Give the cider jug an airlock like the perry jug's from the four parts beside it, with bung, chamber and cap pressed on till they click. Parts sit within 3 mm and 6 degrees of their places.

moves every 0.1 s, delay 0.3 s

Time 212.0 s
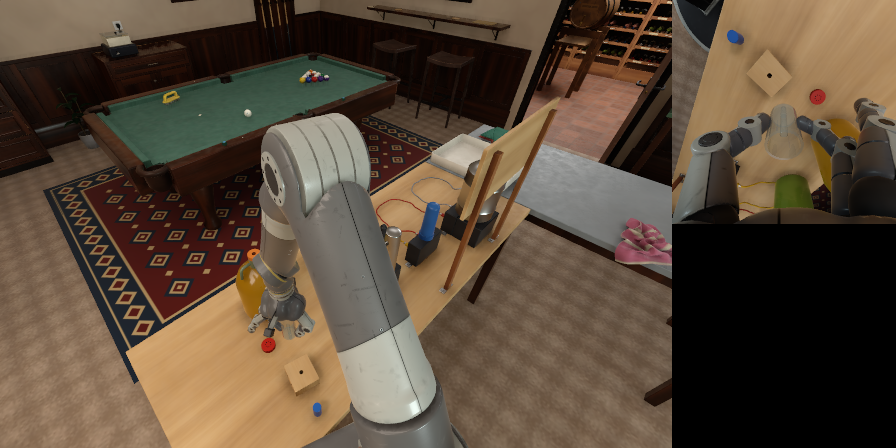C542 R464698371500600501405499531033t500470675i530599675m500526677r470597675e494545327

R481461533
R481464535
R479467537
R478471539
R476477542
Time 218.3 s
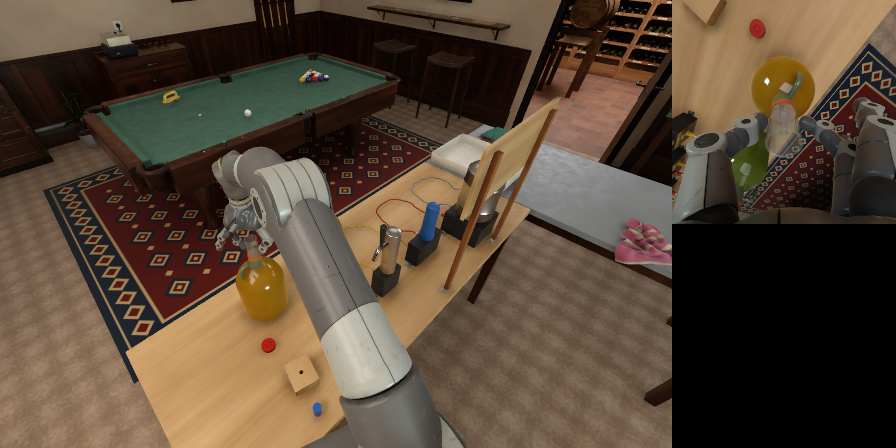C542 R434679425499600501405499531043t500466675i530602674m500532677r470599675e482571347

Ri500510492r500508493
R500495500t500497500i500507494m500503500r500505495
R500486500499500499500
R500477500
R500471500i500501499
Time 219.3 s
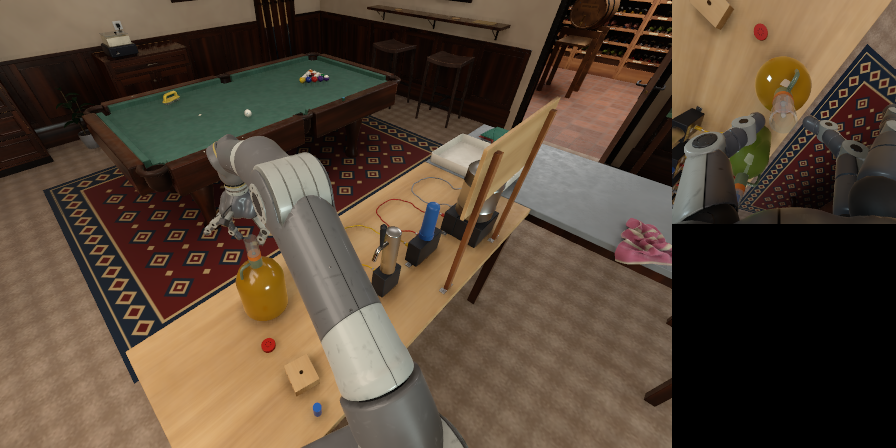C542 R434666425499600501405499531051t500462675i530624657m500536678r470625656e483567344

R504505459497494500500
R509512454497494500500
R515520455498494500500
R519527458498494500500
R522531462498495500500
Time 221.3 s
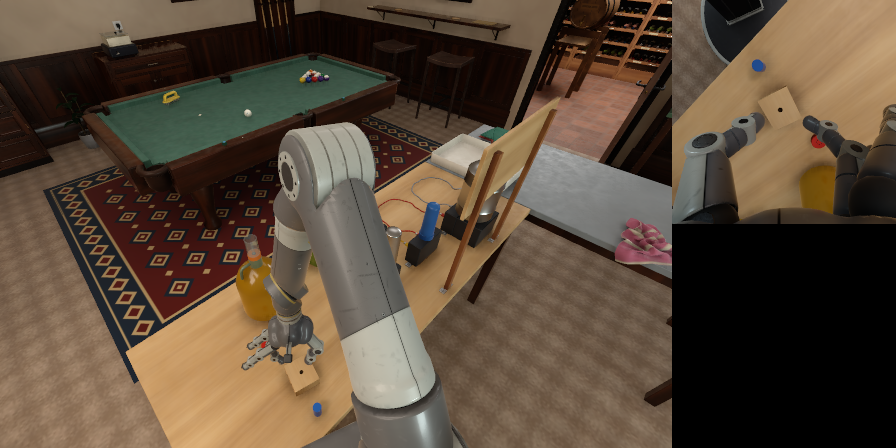C542 R473718349500599485400500500051t500462675i530624657m500537678r470625657e495556340

R516521478
R511514485
R507507491
R504503496
hold
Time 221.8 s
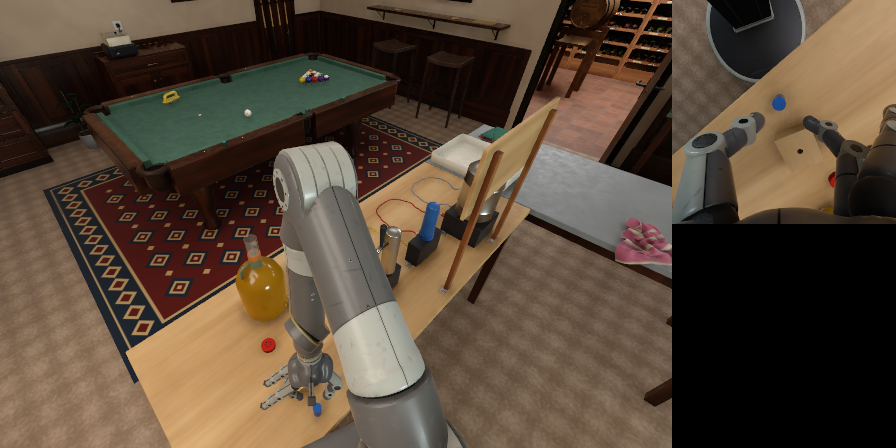C542 R484733333500599485400500496051t500462675i530624657m500537678r470625657e490566347

hold
hold
hold
hold
R499509500t500504500m500495500
R499517501
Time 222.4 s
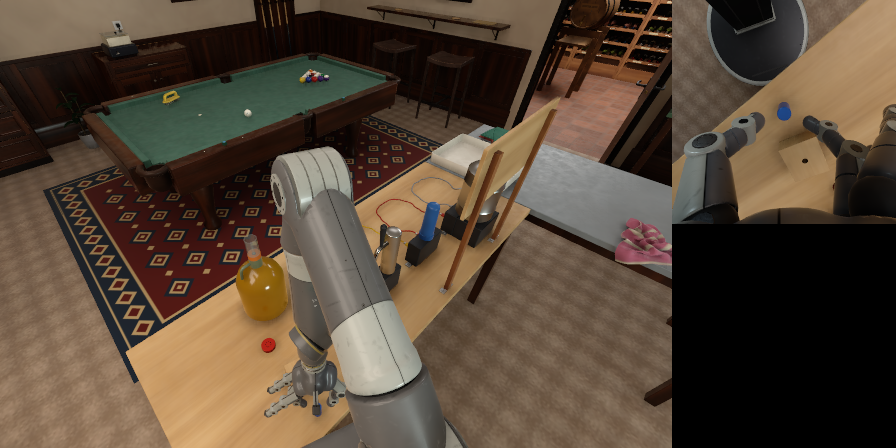C542 R486734332500599485400500496051t500462675i530624657m500537678r470625657e490567347

R499519501m500495500
R499518501500500500500m500496499
R500514499t500509498i500495504m500486496r500497503
R500509500t500502500i500500501m500495499r500499500
R500504500t500508498i500495504m500489497r500497502
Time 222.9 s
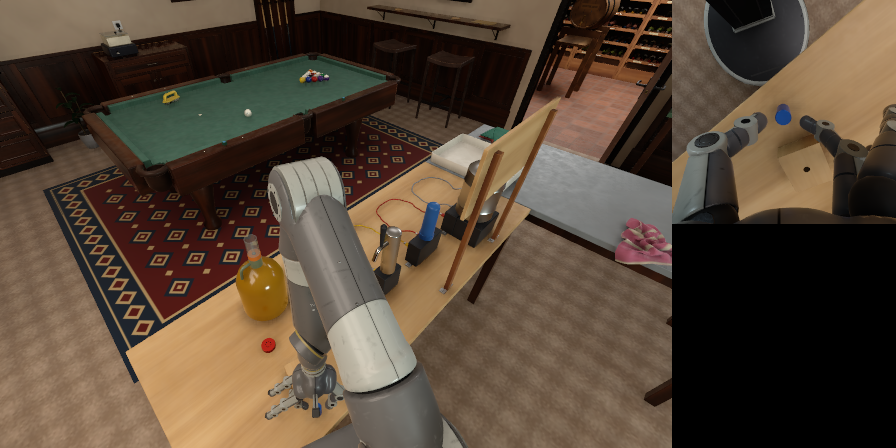C542 R485742332501599485400500497043t500465675i530624657m500531678r470625657e487575351

Rt500498501i500503498m500507502r500502498
hold
R500500500
Rt500502501m500498501
Rt500511501m500489501
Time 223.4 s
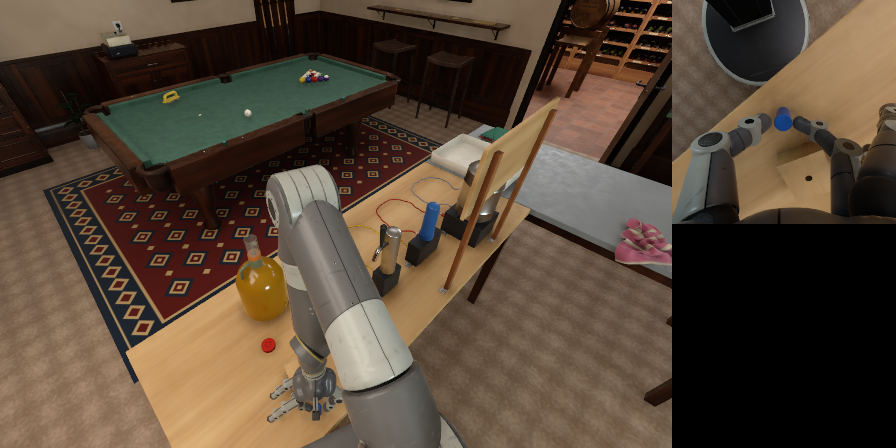C542 R485744332500599485400500496034t500469675i530624657m500527677r470624657e486578352

Rt500511500
Rt500503499i500499500m500497499r500499501
Rt500507498i500497503m500491497r500495504
Rt500510497i500494505m500484494r500493506
R500499500t500512496i500492506m500482493r500493506
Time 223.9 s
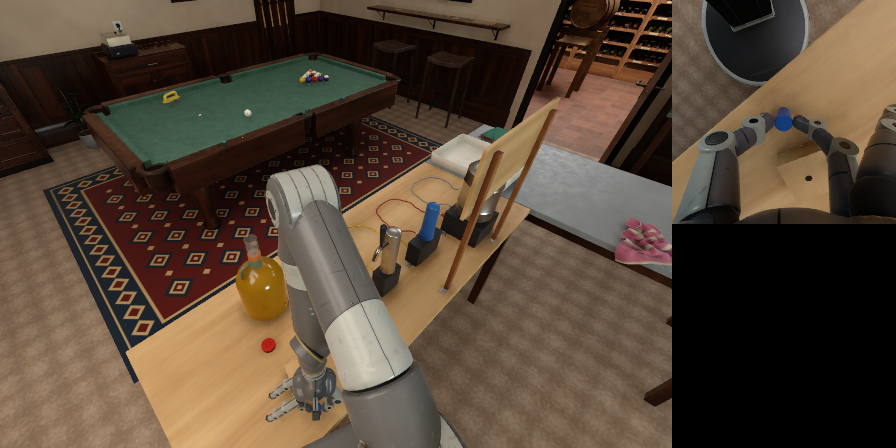C542 R485744332500599485400500496022t500476676i530624657m500522679r470625657e486578352

R500492500i500491507m500483494r500492506
R500485501t500511496i500492506r500492506
R498483503i500492505r500492506
R496482507i500492505r500492505
R491477515500501500500i500493504r500492505
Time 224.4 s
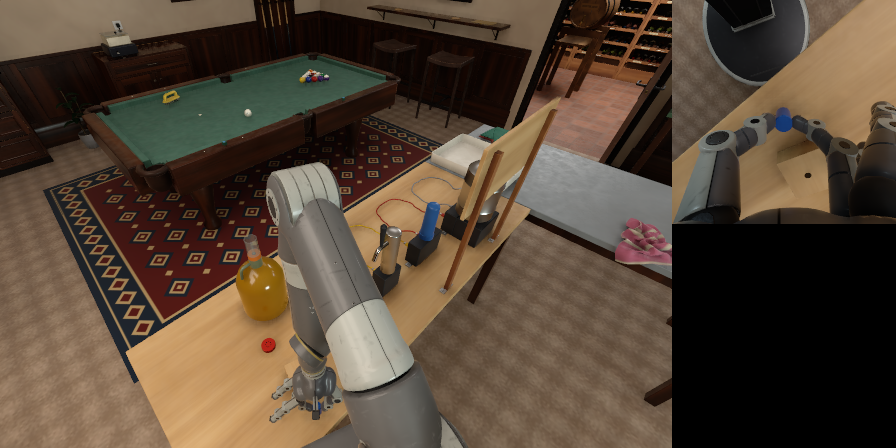C542 R485741332500599485400500496019t500477675i530613666m500520677r470614665e487574351

R486470522500502500500i500492505r500492505
R483465528500502500500i500493504r500492505e513470481
R481462531500503500500
R480460532499503500500
R481460533499503500500
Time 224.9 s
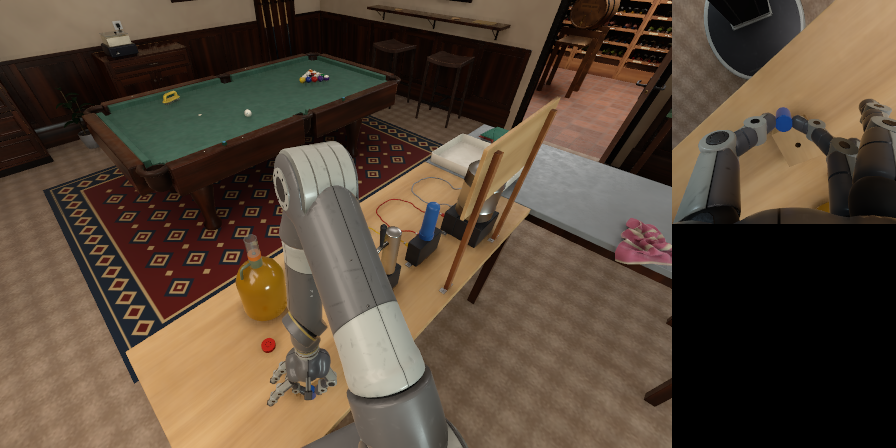C542 R479726342500599486400500499019t500477675i530602674m500520678r470603673e492560343

R481461533499504500500i500498501
R480461533500505500500
R480461533500504500500
R480462534499504500500
R480462534499504500500
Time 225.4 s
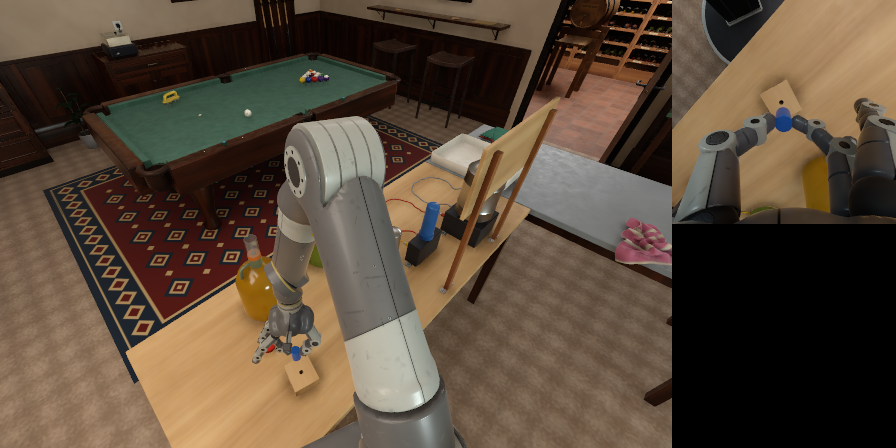C542 R469704360499599486400500506019t500477675i530599675m500520678r470599675e499548333

R480462534500503500500
R480462534500503500500
R480462535
R481463535500502500500
R481463535501503500500
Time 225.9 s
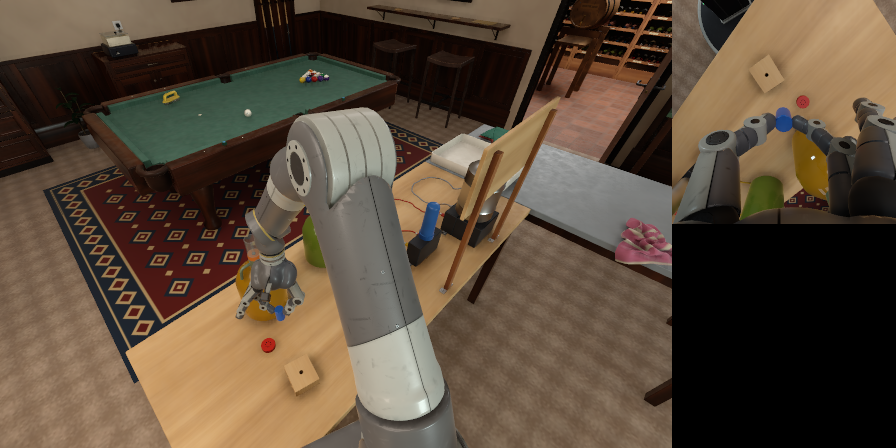C542 R458682378498599485401500512019t500477675i530598675m500520678r470599675e500545330

R480463535501504500500
R480464536500504500500
R480468538500505499500
R481472541500507500500
R480480542500508500500
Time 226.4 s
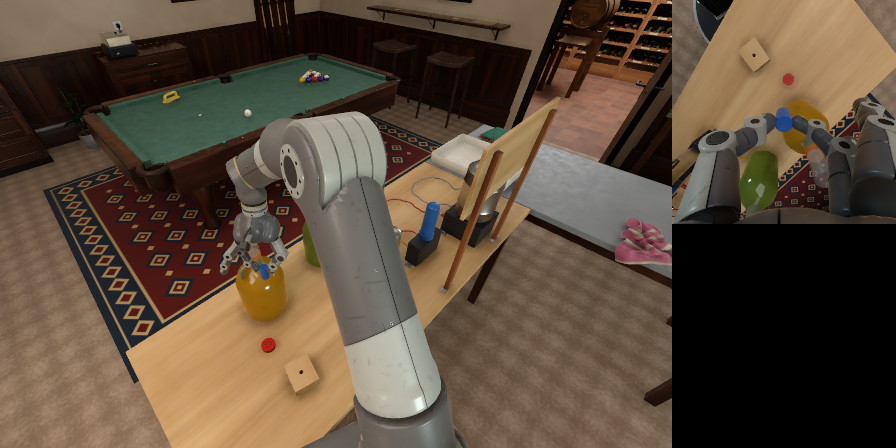C542 R447661398497599486402500518019t500477675i530598675m500520678r470599675e497549333

R480488543500507500500
R482498538500505500500
R486504530
R491505519
R495503510
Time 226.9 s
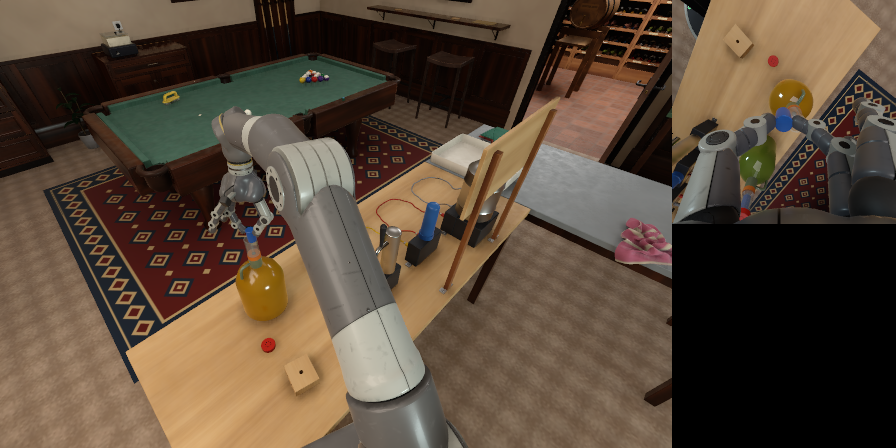C542 R437651420496599486405500530019t500477675i530598675m500520678r470599675e488565345

R498502504
hold
hold
hold
hold
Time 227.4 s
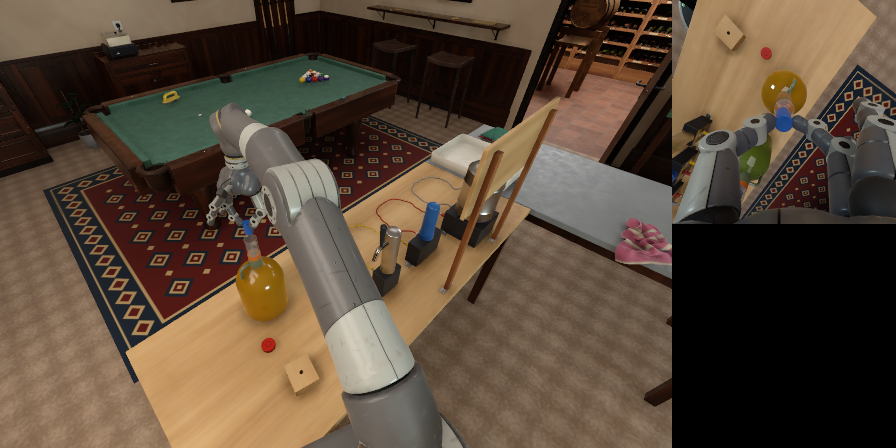C542 R434653426496599486405500530019t500477675i530598675m500520678r470599675e485573350

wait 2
R499507499500501502500
R499515499501501503500
R500517500501500502500
R500515500
R500515500
R500514500
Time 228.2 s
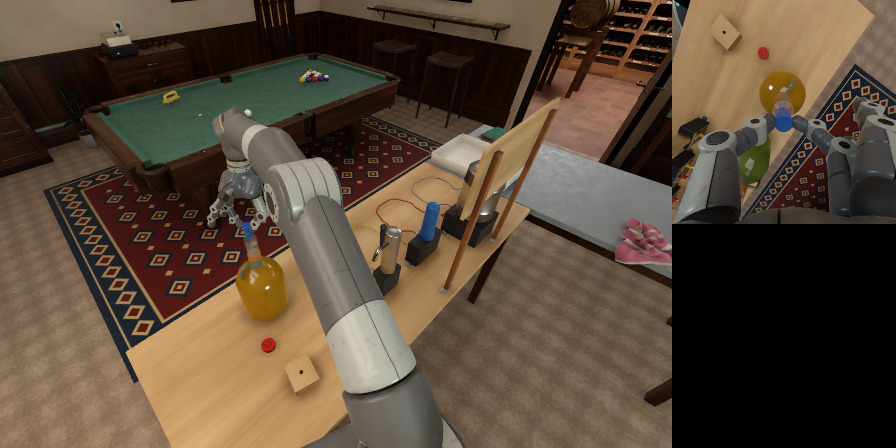C542 R434657425493599487405498531019t500477675i530598675m500520678r470599675e486572350

R501510500
R501507500
hold
hold
hold
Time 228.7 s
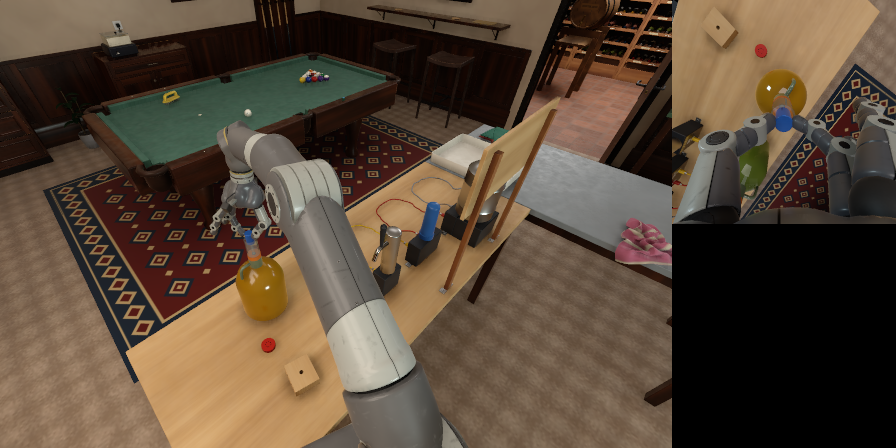C542 R434664425493599487405497531019t500477675i530598675m500520678r470599675e487574351

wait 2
Rt500505498m500491497
Rt500499500m500499500
Rt500498500m500501500
Rt500497500m500503500
Rt500497500m500504500
Rt500497500
Ri500508496m500503500r500507496
Ri500515491r500514491
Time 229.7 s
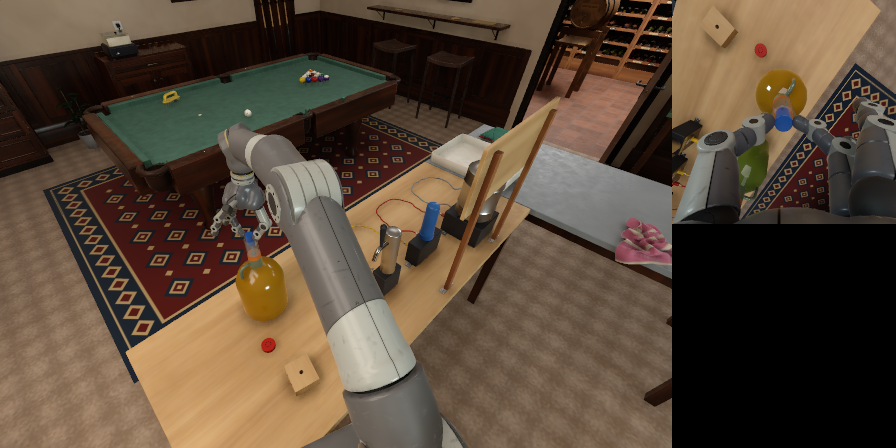C542 R434664425493599487405497531024t500475675i530598675m500522678r470599675e487574351

Rt500499500i500516490r500515491
Ri500513491m500501500r500514490
Ri500512491r500513490
Rt500499500i500510491r500510492
Ri500508493r500507494
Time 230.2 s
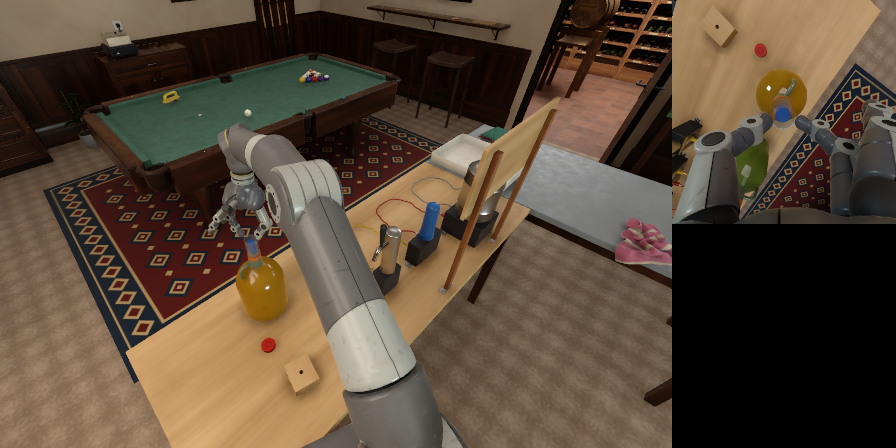C542 R434664425493599487405497531030t500472676i530612667m500526678r470612667e487574351

R500496499t500491500m500509500
R500488499t500483500m500517500r500501499
R498483493t500481500m500519500r500503497
R494483482500499500500
R492492469500498500500
